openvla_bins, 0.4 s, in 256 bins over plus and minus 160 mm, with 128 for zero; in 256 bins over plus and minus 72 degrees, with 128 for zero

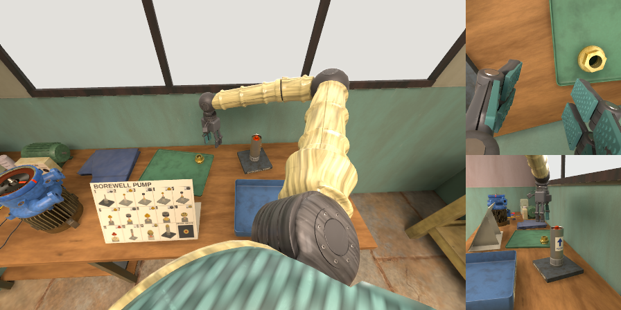R -107 -76 986, 1 70 71, -85 -37 38, 57. Base. Head -55 45. Camera 849, -1 -70 -72

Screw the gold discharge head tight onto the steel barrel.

64 131 147 128 123 122 131 128 128 128 128 128
